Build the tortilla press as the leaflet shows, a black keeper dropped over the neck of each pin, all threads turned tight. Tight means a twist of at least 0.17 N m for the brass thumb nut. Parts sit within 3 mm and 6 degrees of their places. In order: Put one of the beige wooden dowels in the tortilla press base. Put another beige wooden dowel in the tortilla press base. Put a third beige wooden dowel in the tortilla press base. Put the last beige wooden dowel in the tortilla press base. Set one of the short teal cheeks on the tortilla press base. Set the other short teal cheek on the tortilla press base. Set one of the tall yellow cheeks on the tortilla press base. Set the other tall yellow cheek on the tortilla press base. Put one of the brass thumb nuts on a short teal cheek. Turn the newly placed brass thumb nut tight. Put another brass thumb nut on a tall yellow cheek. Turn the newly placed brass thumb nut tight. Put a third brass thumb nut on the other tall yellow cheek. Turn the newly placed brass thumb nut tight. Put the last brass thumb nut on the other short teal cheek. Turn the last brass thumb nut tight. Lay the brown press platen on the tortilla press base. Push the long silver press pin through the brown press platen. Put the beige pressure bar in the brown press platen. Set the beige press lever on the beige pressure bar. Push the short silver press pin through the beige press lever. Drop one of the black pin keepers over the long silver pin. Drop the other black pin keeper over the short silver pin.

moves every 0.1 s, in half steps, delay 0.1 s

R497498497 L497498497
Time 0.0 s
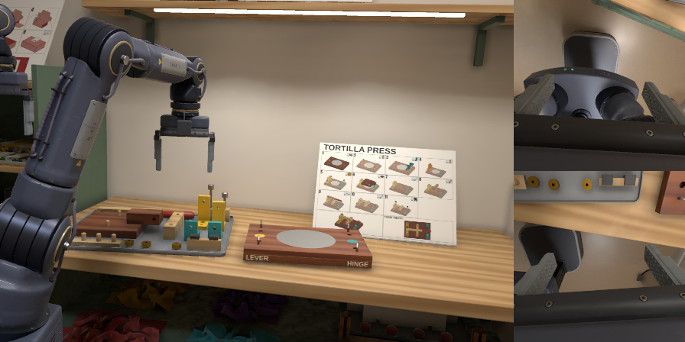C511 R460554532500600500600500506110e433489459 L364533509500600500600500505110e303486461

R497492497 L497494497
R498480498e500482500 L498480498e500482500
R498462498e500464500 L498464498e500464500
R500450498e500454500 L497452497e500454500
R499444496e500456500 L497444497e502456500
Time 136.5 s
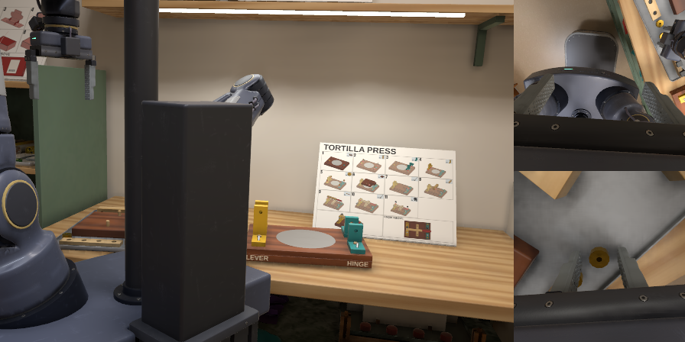C511 R434608553500600500568500426044e499508560 L400513504500600500565500576110e393465426

R500498498500500500460
R500498498500500500460
R500498498500500500460
R500498498500500500460
hold
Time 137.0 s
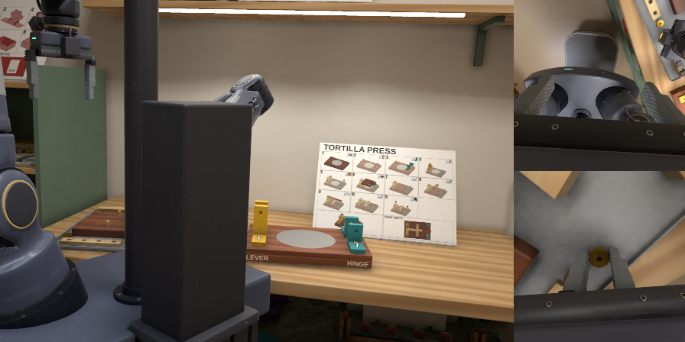C511 R434608553500600500568500426024e499508560 L400513504500600500565500576110e393465426

hold
R502496498
R505476497500498500500
R513454495
R535440493502496500500
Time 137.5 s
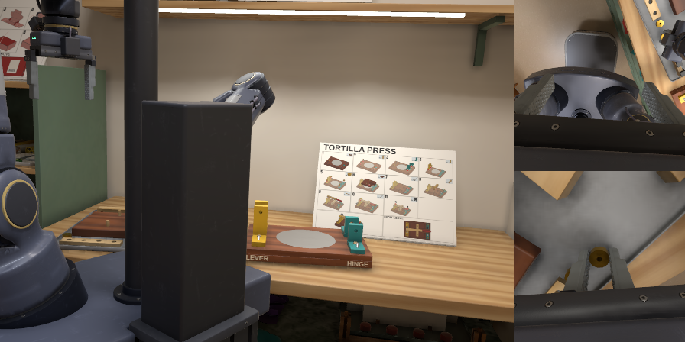C511 R434605553500600500568500427024e500506559 L400513504500600500565500576110e393465426

R557434490500494500500
R565436488500494500500
R561444489500494500500e535432394
R557454488500494498500e543466413
R563464489500494500500e569504428
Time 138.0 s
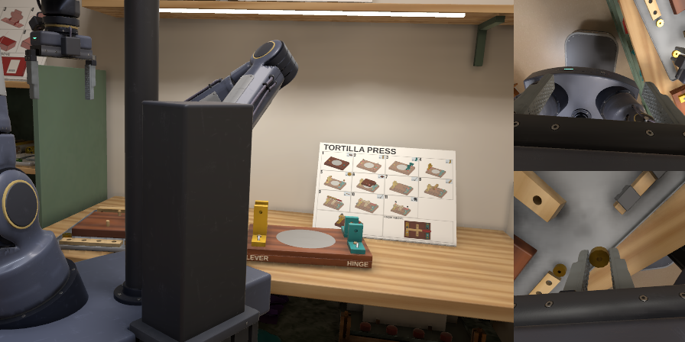C511 R449589551500600501572500430024e511489536 L400513503500600500565500576110e393465426

R575472488500494500500e585526431
R587482488500494500500e592542425
R597492484500492498500e592556415
R603498482500492498500e582562405
R605500484500492498500e571562393
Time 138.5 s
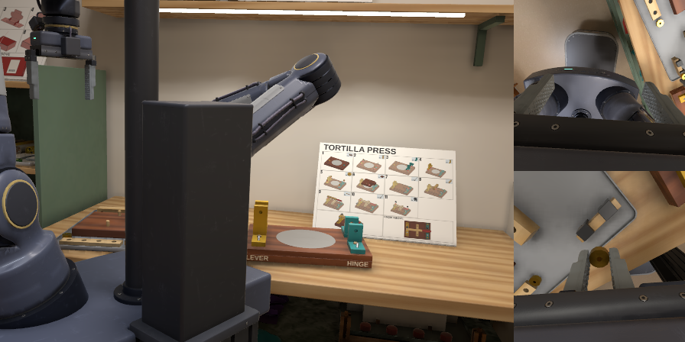C511 R471584548500600500576500435024e533496515 L400513504500600500565500576110e393465426

R605504484500492498500e555558392
R605508484500492498500e541556393
R601512485500492500500e527552398
R597518485500494500500e516548411
R577526488500496498500e509538437
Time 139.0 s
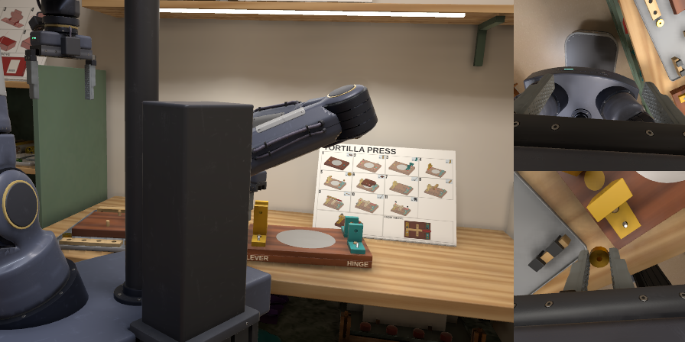C511 R499586544499600500581501441024e547512487 L400513503500600500565500576110e393465426

R543536493500496498500e507528474
R516530497e505516497
R504514499
R500502498
hold
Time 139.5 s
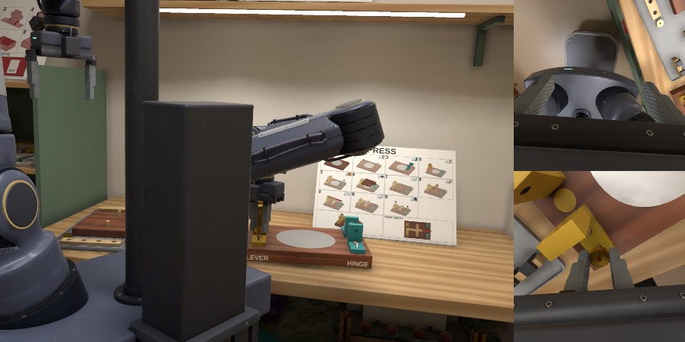C511 R507593543500600500582500443024e549519478 L401513503500600500565500576110e393465426

hold
hold
hold
R498500498
hold
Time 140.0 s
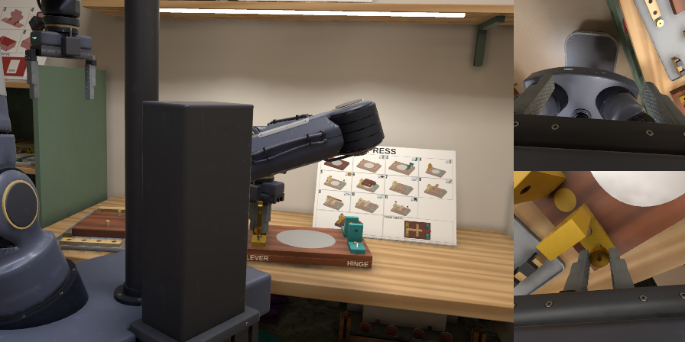C511 R507593543500600500582500443024e549519478 L401513503500600500565500576110e393465426

hold
hold
R498502500
R498506502
R500508502
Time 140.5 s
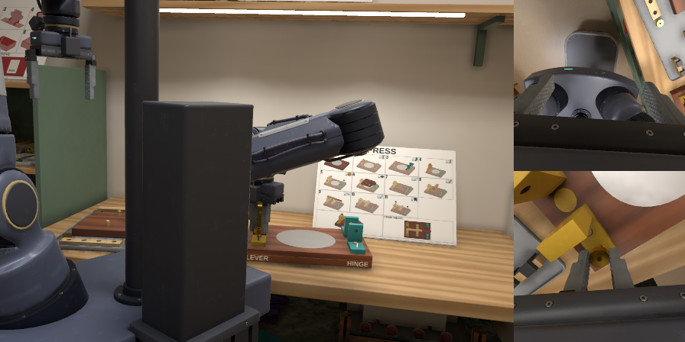C511 R507593543500600500582500443024e549519479 L401513503500600500565500576110e393465426

R500508500502500500500
R498510498
R498512498
R500508498
hold
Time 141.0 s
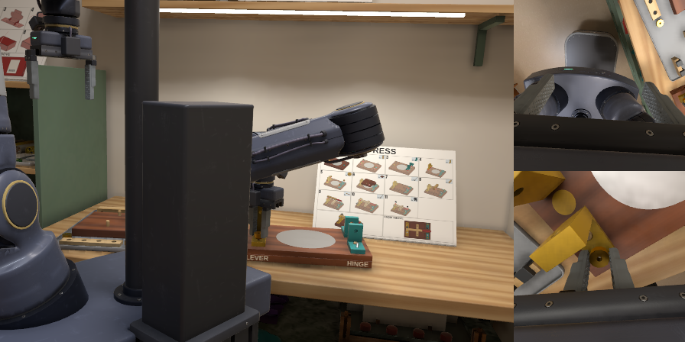C511 R507596543500600501582500443024e549520480 L401513503500600500565500576110e393465426

hold
R498500498500540500500e497492503
R498500498500580500500
R498500498500596500500e489472504
R498500498500594500500
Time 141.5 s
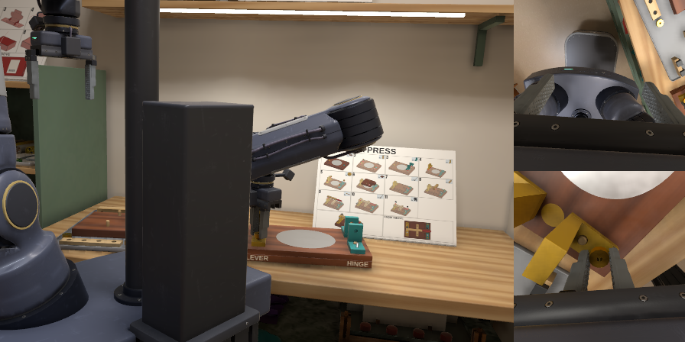C511 R507596543500600501555500417024e548517480 L401513503500600500565500576110e393466426

R498500498500594500500e489470504
R498500498500596500500
R498500498500596502500e484470503
R498500498500596502500
R498500498500596500500e483468506
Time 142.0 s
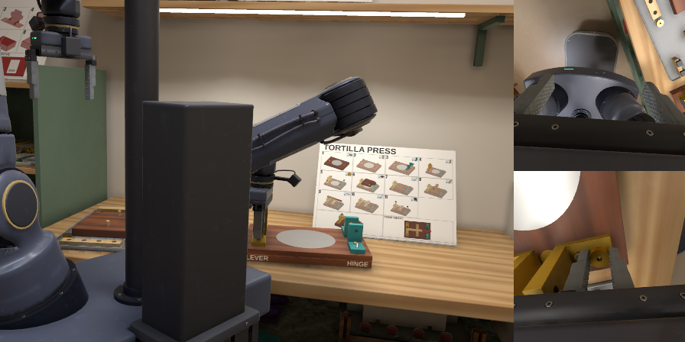C511 R507596543500600500470500404024e545509481 L401513503500600500565500576110e393465426

R498500498500590500500
R498500498500556500500
R498500498500520500500
hold
hold
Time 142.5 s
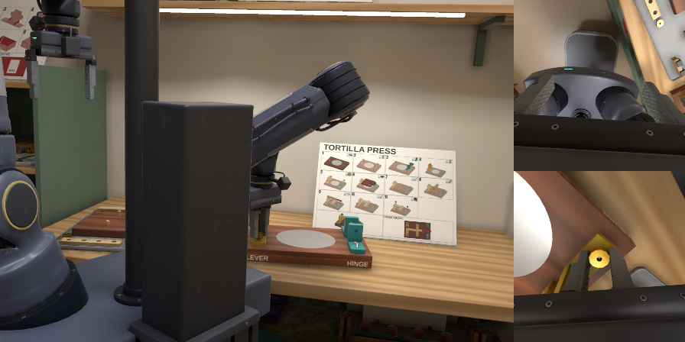C511 R507596543500600500427500432024e541502482 L401513503500600500565500576110e393466426

R498500498500498500510
R498500498500498500507
hold
hold
hold
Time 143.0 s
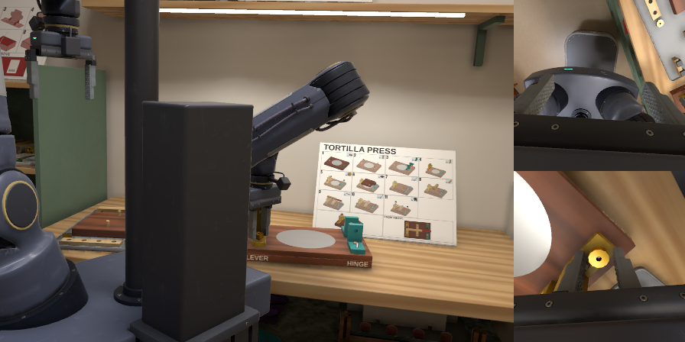C511 R507597543500600500427500432034e541502483 L400513503500600500565500576110e393466426

hold
R500498500500478500500e513516495
R500498500500436500500
R500498500502406500500e521538492
R500498498500398500500
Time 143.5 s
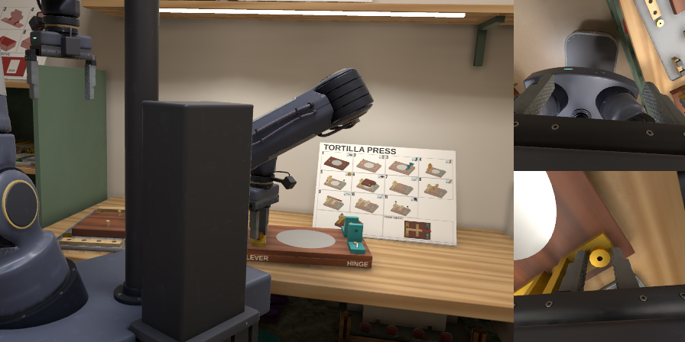C511 R507597544500600500452500413031e543505482 L401513503500600500565500576110e393465426

R499498496500396500500e519540494
R500500498500394500500
R498500498500396498500e518538498
R498498498500396498500
R498498498500396500500e512534499
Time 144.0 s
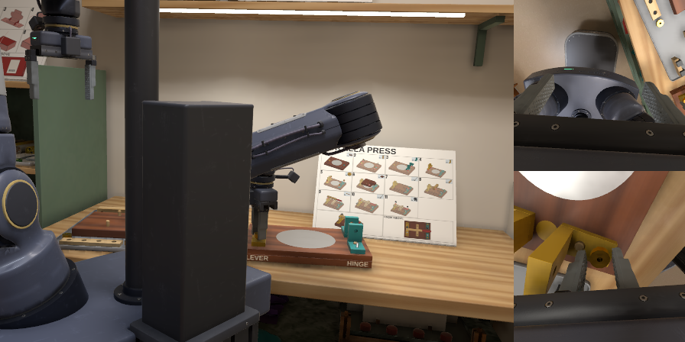C511 R507597543500600501544500410031e548515480 L401513503500600500565500576110e393465426

R500498498500394500500
R500500498500396498500e512534499
R500498498500394498500
R498498498500394500500e510532500
R500498498500394500500
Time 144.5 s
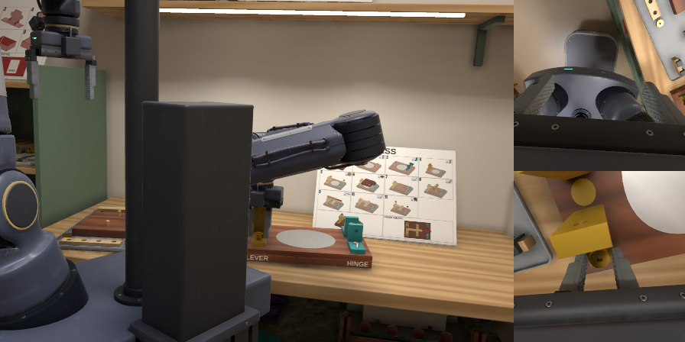C511 R507596543500600500599500486031e551524480 L401513503500600500565500576110e393466426

R500500498500394498500e509530502
R498500498500396498500
R498498498500394500500e500502502
R500498498500396500500
R500498498500396500500
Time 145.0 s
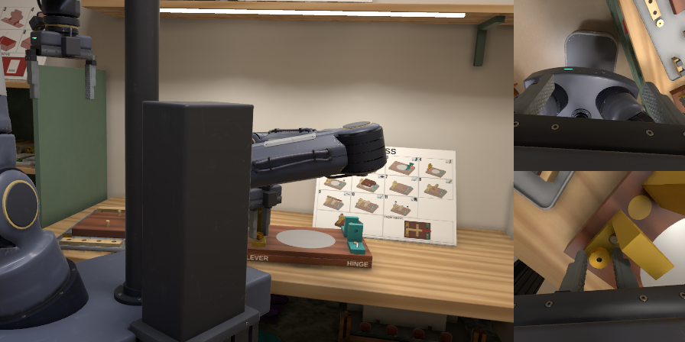C511 R507596543500600500567500574031e552529480 L401513503500600500565500576110e393465426

R498500498500396500500
R498498500502394498500e497488503
R500498498502394498500
R500498498500396500500
R500500498500396500500
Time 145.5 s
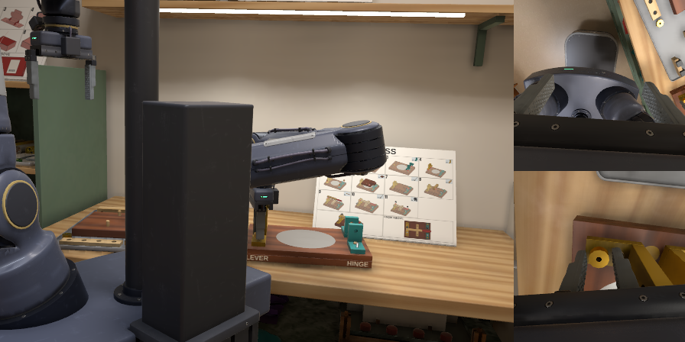C511 R507597543500600500477500597031e552529480 L400513503500600500565500576110e393465426

R500500498500396500500e498490498
R498498498500394498500
R498498498500418500500
R498498498500460500500
hold
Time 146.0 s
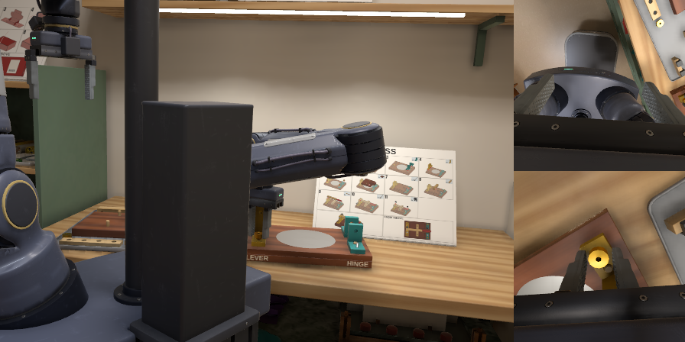C511 R507597543500600500412500547031e552529480 L400513503500600500565500576110e393465426

hold
R500500498502500500469
hold
hold
hold
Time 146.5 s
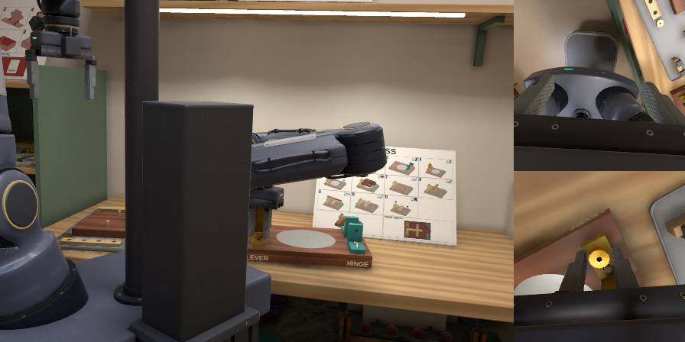C511 R507597543501600501411500546031e552529480 L401513503500600500565500576110e393465426

hold
hold
R498498498500524500500e500500502
R498498498500566502500
R498498498500594502500e494478499
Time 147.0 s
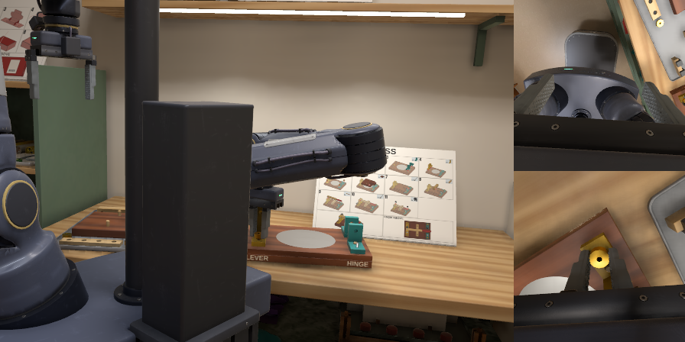C511 R507597543501600501418500557022e552529480 L401513503500600500565500576110e393465426

R498498498500602500500
R498498498500606502500e491472498
R498498498500606502500e492476500
R498498498500606502500
R498498500500604500500e492470502
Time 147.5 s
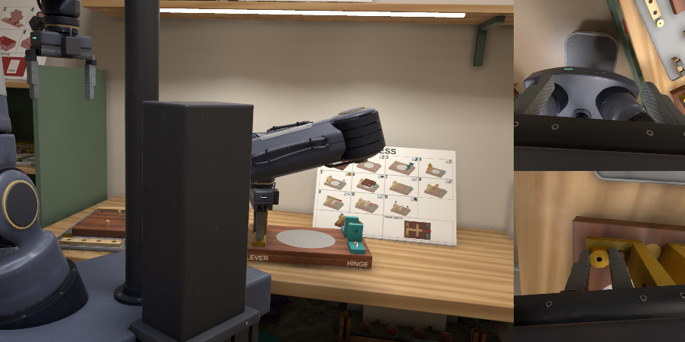C511 R507597543500600500500500600022e550522480 L401513503500600500565500576110e393465426

R498498500500604500500
R498498500500608502500e486468501
R498498500502604502500
R498496500502606500500e486468501
R498496500500606500500
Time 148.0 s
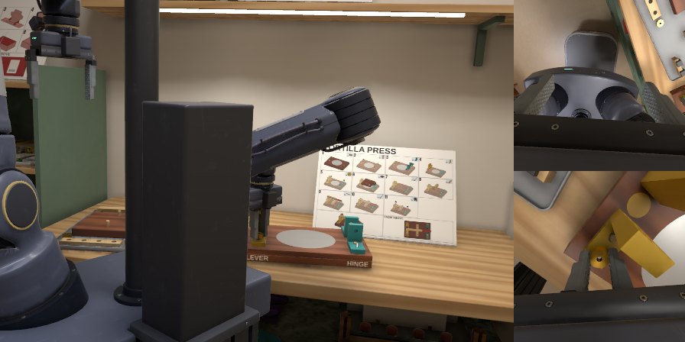C511 R507597543500600500582499557022e547513480 L401513503500600500565500576110e393466426

R498496500500604502500
R498496500502602500500e480464504
R498496500500604500500
R498496500500604502500e477462507
R498496500502606500500
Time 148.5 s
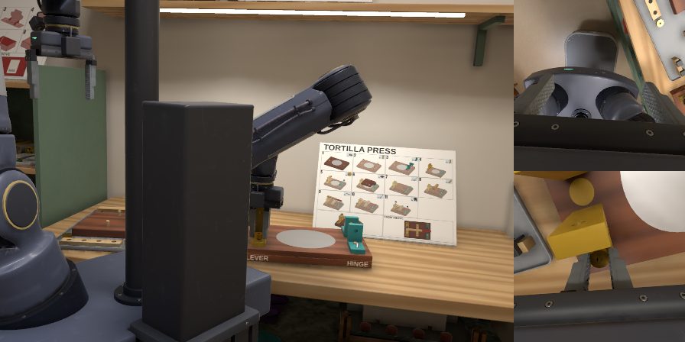C511 R507597543500600500594500465022e542503482 L401513503500600500565500576110e393466426

R498496500502608500500e471458508
R498496500502604502500
R500496500502606502500e466458511
R500496500502604500500
R500496500502604500500e459458517
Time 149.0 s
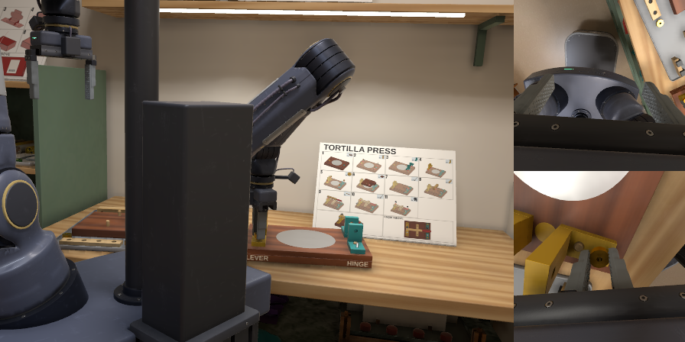C511 R507597543500600500523500403022e533492486 L400513503500600500565500576110e393465426

R498496500502604500500
R500496500502606500500e452458523
R500496500502606500500
R500496500502582500500
R500496500500538500500
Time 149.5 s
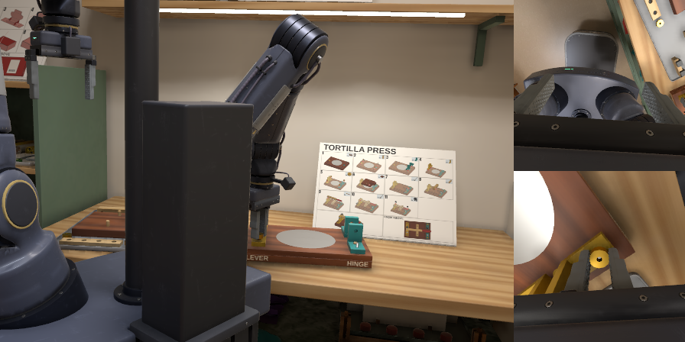C511 R507597543500600500434500425022e521480492 L400513503500600500565500576110e393465426

hold
R500496500502500500500
hold
hold
R500496500502498500510
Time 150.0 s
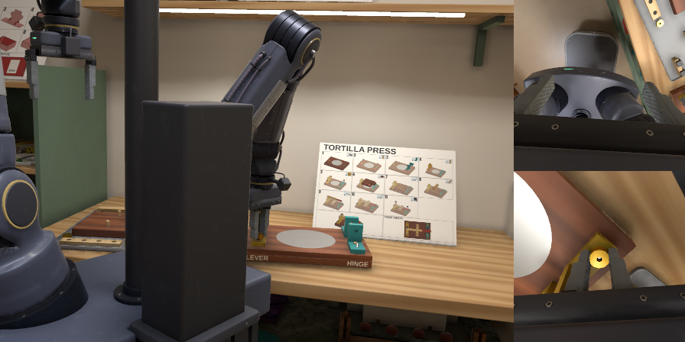C511 R507597543500600500427500432022e518478494 L400513503500600500565500576110e393465426

R500496500500498500508
hold
hold
hold
R497500497
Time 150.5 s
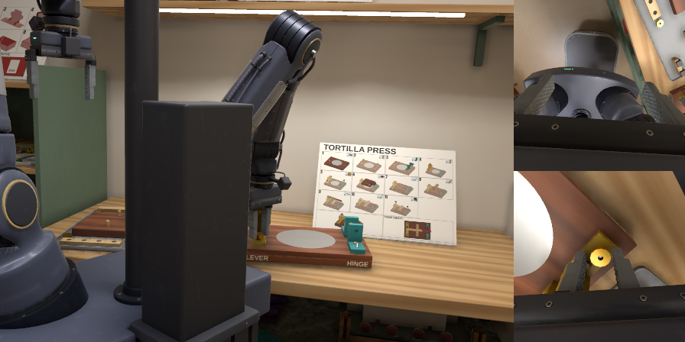C511 R507597544500600500427500432030e518478494 L400513503500600500565500576110e393465426

R497500497502476500500e516512490
R500500498502436500500
R500498498500406500500e549540471
R500498498500396498500
R500498498500396498500e550546475
